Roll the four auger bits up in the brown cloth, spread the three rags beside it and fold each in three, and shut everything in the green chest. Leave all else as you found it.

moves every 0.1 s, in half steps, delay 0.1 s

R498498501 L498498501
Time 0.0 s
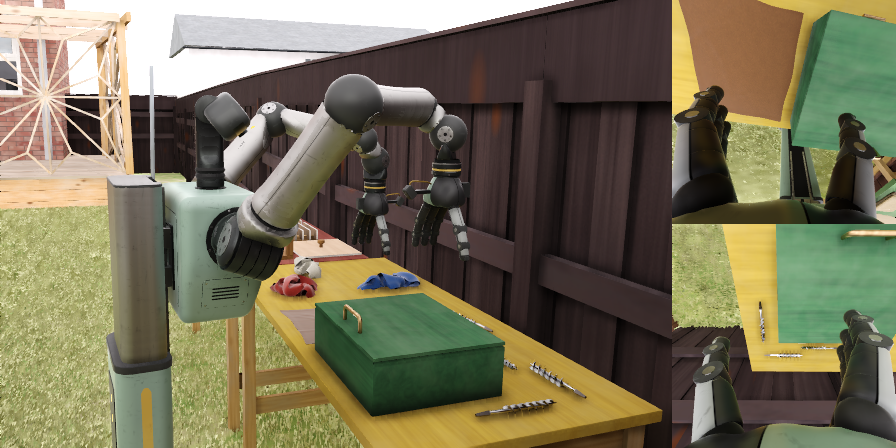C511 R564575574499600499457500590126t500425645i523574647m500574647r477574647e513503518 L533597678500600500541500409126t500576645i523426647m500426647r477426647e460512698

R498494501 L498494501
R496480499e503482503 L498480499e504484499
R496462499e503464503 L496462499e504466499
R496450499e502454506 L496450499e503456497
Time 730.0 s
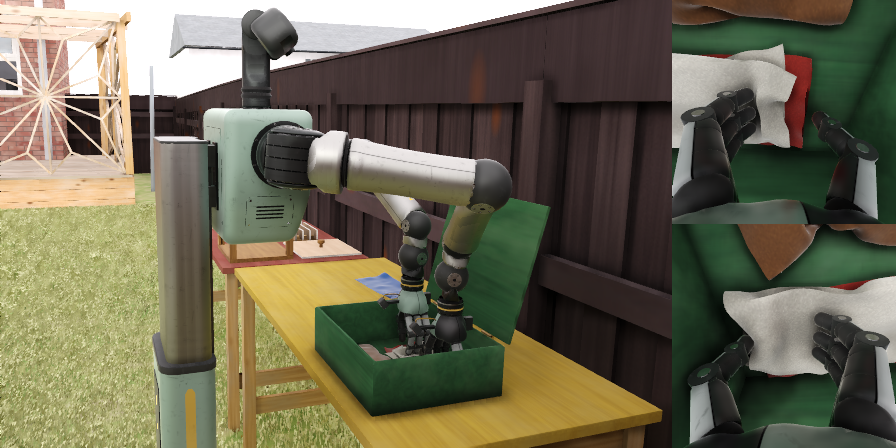C511 R573654595500600500467500594070t500454645i523542646m500542646r477541647e574538535 L557654643500600500467500594066t500543645i523458647m500460647r477459647e522536691

R498472501t500501500r500501500 L498472501m500499500r500499500
R498468501t500502500i500498500m500499500r500499500 L498468499
R496468501t500506500i500497500m500497500r500497500 L498468499
R496470501t500510499i500495500m500495500r500495499 L498470499m500499500
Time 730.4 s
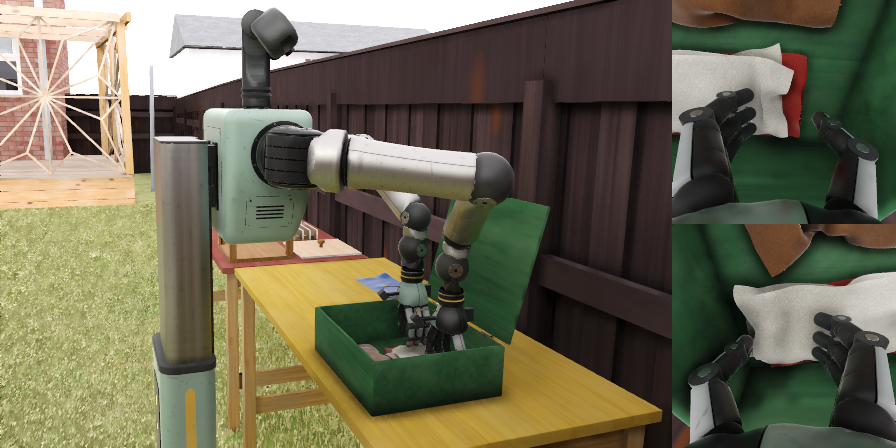C511 R572648595500600500467500594068t500455645i523540646m500541646r477541647e574534534 L557648643500600500467500594067t500543645i523458646m500459647r477459647e522533692

R498474501t500501500i500502500m500501500r500501500 L498474499
R498482501 L498482501
R498488501 L498488501
L498494501
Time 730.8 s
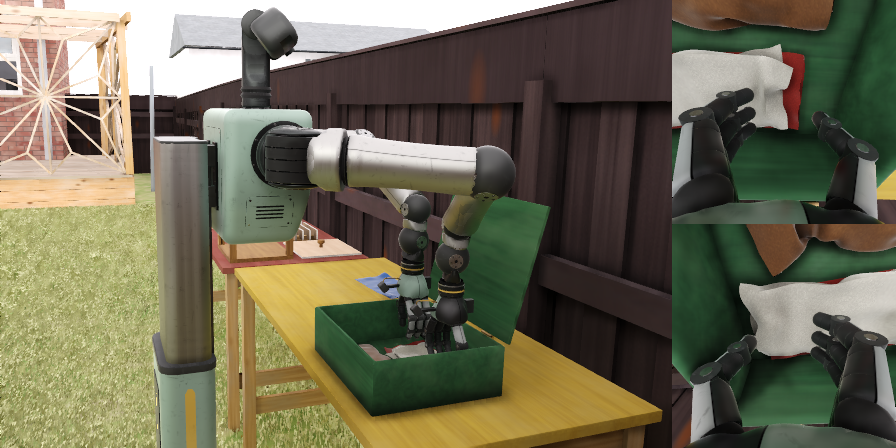C511 R572644595500600500467500594066t500457645i523541646m500541646r477541647e574532533 L557644643500600500467500594067t500543645i523458646m500459647r477458647e521530693

R498496501
hold
hold
R498482499t500502500i500498500m500499500r500499500 L496482499t500499500i500502500m500501500r500502500
R496464499t500503500r500498500 L496464499t500497500m500502500
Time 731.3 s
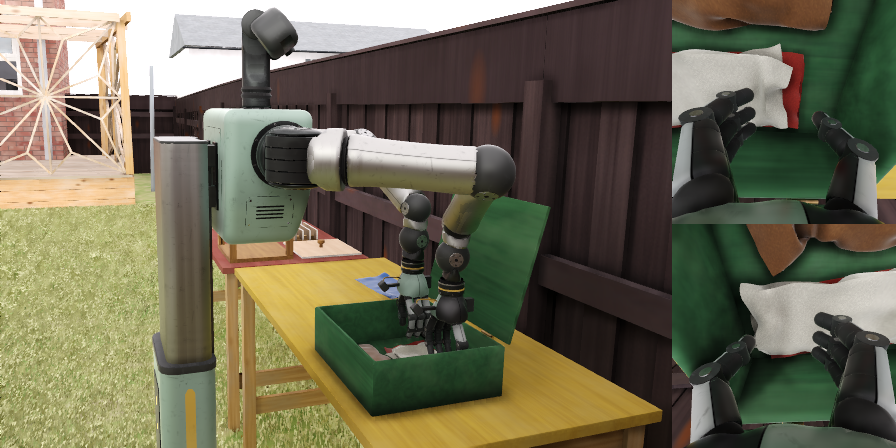C511 R573643595500600500467500594067t500457645i523542646m500541646r477541647e574531532 L556643643500600500467499594067t500543645i523458646m500459647r477459647e521529693

R493454498t500501500r500499500e501470498 L496456499t500499500m500501500r500501500e497468505
R493456498t500503500m500498500r500498500 L493458498t500497500m500502500r500501500
R494458500t500500499m500499500r500499500 L494460500t500500499m500501500
R494458500t500500499 L494460500t500500499
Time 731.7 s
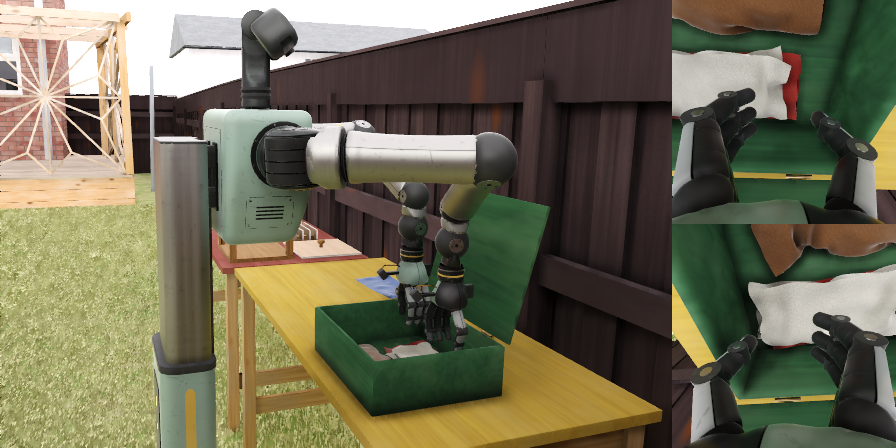C511 R572633595500600501467500594063t500459645i523540646m500540646r477540647e574525531 L556633642500600500467500594063t500541645i523460646m500460647r477460647e520523695

R494460502t500499500 L494460502t500501500
R494460508 L493462504
R489464515 L490464509
R489466521498498501500 L489468513500498500500
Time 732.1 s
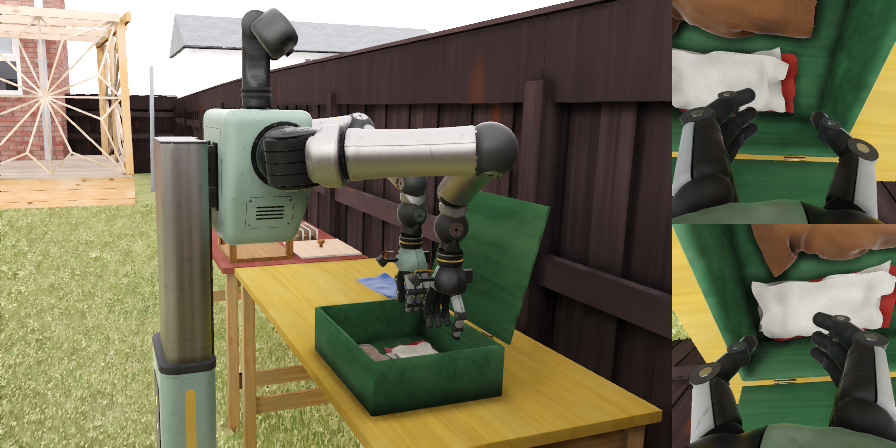C511 R571625596500600500467500594064t500458645i523540646m500540646r477540647e574521530 L554625643500600500467500594064t500542645i523460646m500460647r477460647e518518697

R487470528 L488470516
R486470533 L486470518500498500500
R486472533500498500500 L486470518
R486472533e498480533 L487470520500498500500e484478517
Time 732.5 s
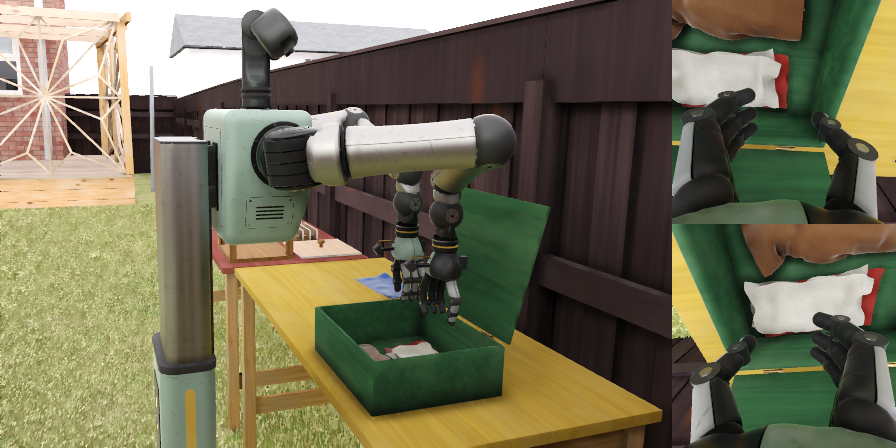C511 R568619603500600500465500594064t500458645i523540646m500540646r477540647e574518536 L552619647500600500466500594064t500542645i523460646m500460647r477460647e515514701

R485472531e497478536 L486472518e482480519
R487472530500498500500e496474534 L488474518500498500500e483482515
R492482519e496482524 L490484511
hold
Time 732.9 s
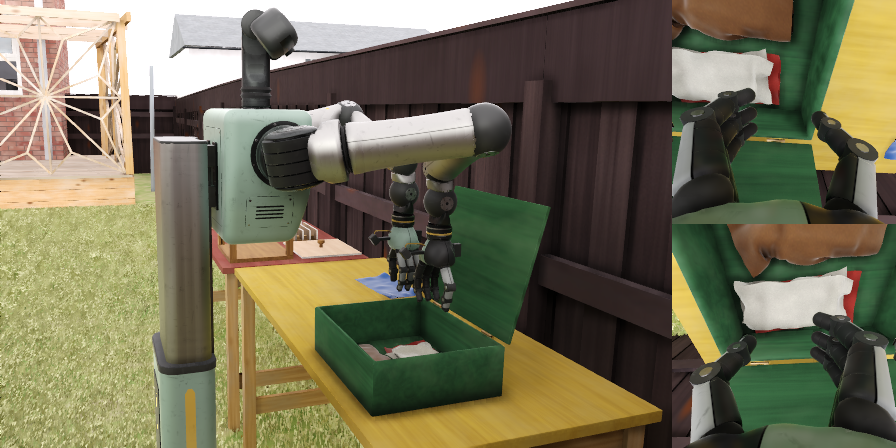C511 R566614609500600500464500593064t500458645i523540646m500540646r477540647e573512542 L550614651500600500464500593064t500542645i523460646m500460647r477460647e511510705

hold
hold
hold
hold
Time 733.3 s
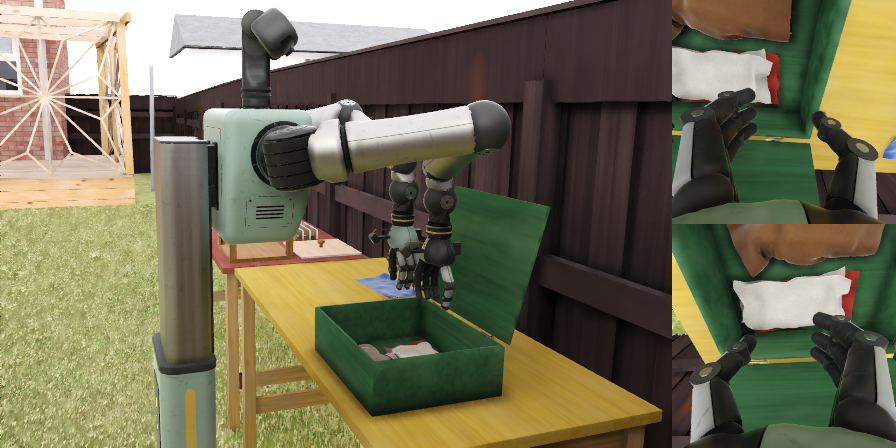C511 R566614608500600500464500593064t500458645i523540646m500540646r477540647e573512542 L550614651500600500464500593064t500542645i523460646m500460647r477460647e511510705

L497498497
hold
hold
hold
B500501500
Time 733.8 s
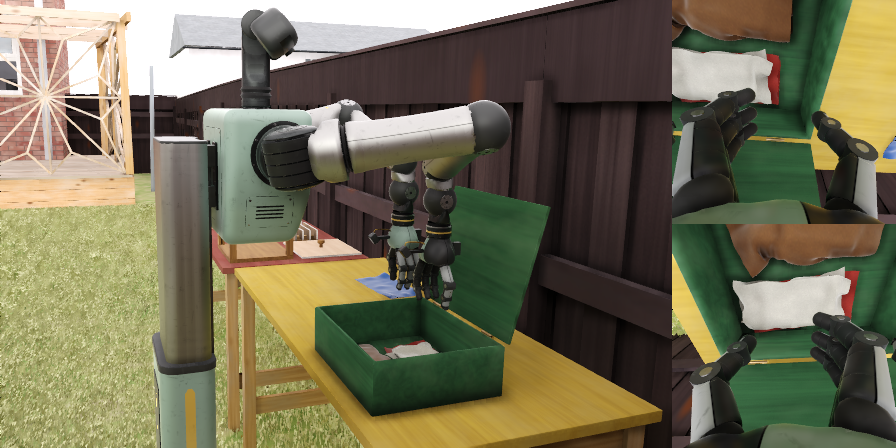C511 R566614609500600500464500593064t500458645i523540646m500540646r477540647e573512542 L550614650500600500464500593064t500542645i523460646m500460647r477460647e512510704

B501506500
B502513501
B503521502
B503528502
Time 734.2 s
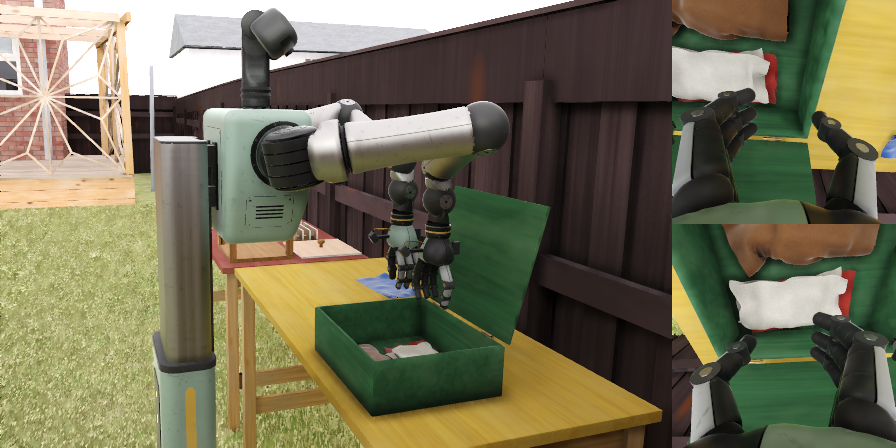C511 R565614613500600500464500593064t500458645i523540646m500540646r477540647e572512547 L549614655500600501464499593064t500542645i523460646m500460647r477460647e510510710

B504535502
B505541503
B506546504
B506551504
